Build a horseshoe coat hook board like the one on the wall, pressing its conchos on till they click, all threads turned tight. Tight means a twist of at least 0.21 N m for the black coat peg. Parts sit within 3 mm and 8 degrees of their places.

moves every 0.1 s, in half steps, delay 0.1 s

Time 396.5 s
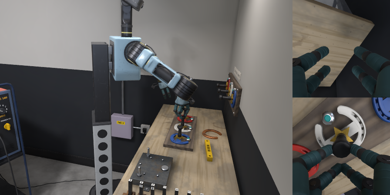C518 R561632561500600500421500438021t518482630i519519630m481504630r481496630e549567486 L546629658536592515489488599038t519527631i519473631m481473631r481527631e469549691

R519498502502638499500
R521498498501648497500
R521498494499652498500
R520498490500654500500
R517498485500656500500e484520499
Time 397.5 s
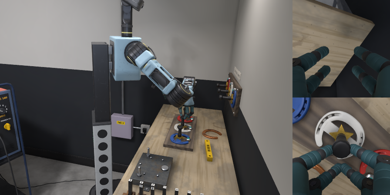C518 R568632559500600500470500595021t518482630i519519630m481504630r481496630e543576486 L546629658536592515489488599038t519527631i519473631m481473631r481527631e469549691

R492498475500656500500
R487498478500656500500
R483498479500654500500
R478498484500654500500
R477498489500654500500
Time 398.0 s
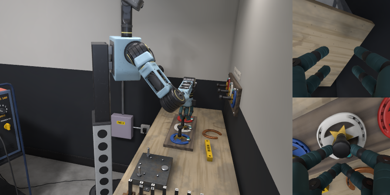C518 R567632554500600500575500566021t518482629i519519630m481504630r481496630e533584484 L546629658536592515489488599038t519527631i519473631m481473631r481527631e469549691

R474498493500654500500
R474498497500654500500
R474498502500654500500
R477498507500644500500
R479498508501632502500e456534538
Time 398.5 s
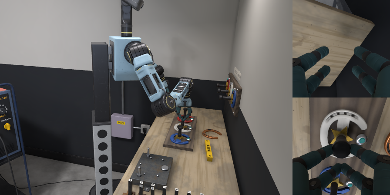C518 R563632553500600500598500479021t517482629i519519630m481504630r481496630e525590487 L546629658536592515489488599038t519527631i519473631m481473631r481527631e469549691

R484498508501608502500
R488498508500586500500
R492498506500566500500
R494496505502554499500t502538473i499448447
R496498504502548499500
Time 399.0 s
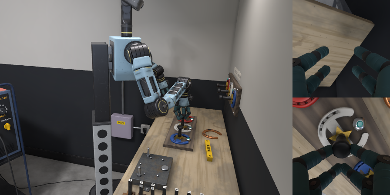C518 R560632555500600499559499419021t517482629i519519630m481504630r481496630e518596494 L546629658536592515489488599038t519527631i519473631m481473631r481527631e469549691

R496496504502546499500
R496496504502546499500
R498496505500546500500
R498496505500546500500
R498498505502544499500
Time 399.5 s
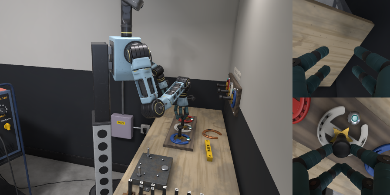C518 R559632556500600500531500405021t520482629i519519630m481504630r481496630e514598498 L546629658536592515489488599038t519527631i519473631m481473631r481527631e469549691

R497498504502536499500
R498498501502528499500
hold
hold
hold
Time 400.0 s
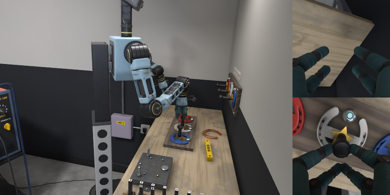C518 R559632557500600500510500400021t520482629i519519630m481504630r481496630e511599501 L546629658536592515489488599038t519527631i519473631m481473631r481527631e469549691

hold
Rt499538474
hold
Rt500522490i499465480m500467475r500533475
Rt501500500i500501500m500501500r500501500
Rt501498500i500502500m500502500r500498500
R497498499t501496500i500504500m500504500r500496500
Rt501490500i500510500m500514499r500485499
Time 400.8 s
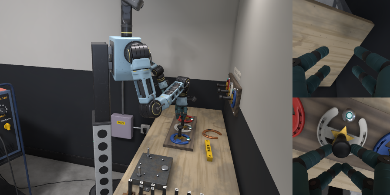C518 R559632557500600500508500400026t519479630i519522630m481507631r481493631e511599501 L546629658537592515489488599038t519527631i519473631m481473631r481527631e469549691

Rt500488501i500511500m500519500r500481500
Rt499493501i500506500r500483500
Rt499501501i500499500
hold
Rm500502500
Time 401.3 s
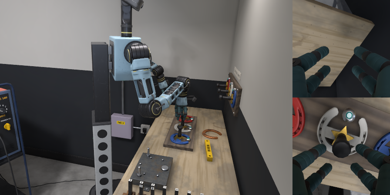C518 R559632557500600500508500400044t519470631i519530630m481525631r481475631e511600502 L546629658537592515489488599038t519527631i519473631m481473631r481527631e469549691

hold
Rt500501500
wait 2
R498486496
R500468496e520494495
R507440487502496495500e554478461
R515414472503488487500e580456428
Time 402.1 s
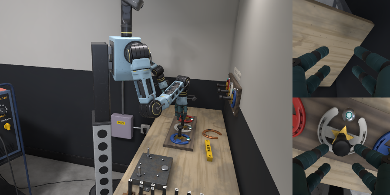C518 R559630557500600500508500400038t519473631i519527631m481527631r481473631e512599502 L546629658537592515489488599038t519527631i519473631m481473631r481527631e469549691

R530394444505476475500e578444400
R545384417506464463500e566422368
R554394399506456454500e542398342
R557414395504454451500e512388337
R548444413501462457500e486402366
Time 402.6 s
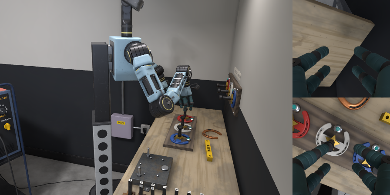C518 R568610544521597506527500404038t519473631i519527631m481527631r481473631e525583474 L546629658537592515489488599038t519527631i519473631m481473631r481527631e469549691

R536468437499470467500e477428406
R520484463
hold
R504496494
hold
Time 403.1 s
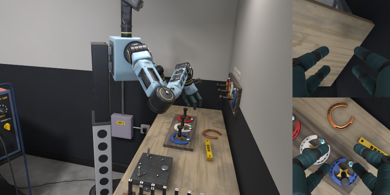C518 R574604534537592511541494409038t519473631i519527631m481527631r481473631e522574462 L546629658536592515489488599038t519527631i519473631m481473631r481527631e469549691

hold
hold
hold
R497500499
hold
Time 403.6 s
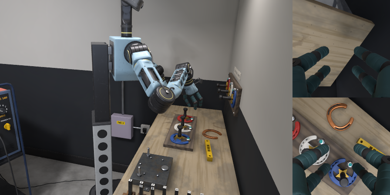C518 R574604534537592511542494409038t519473631i519527631m481527631r481473631e522574462 L546629658537592515489488599038t519527631i519473631m481473631r481527631e469549691

hold
hold
hold
hold
hold
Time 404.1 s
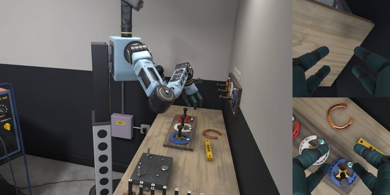C518 R574604534537592511542494409038t519473631i519527631m481527631r481473631e522574462 L546629658536592515489488599038t519527631i519473631m481473631r481527631e469549691

done
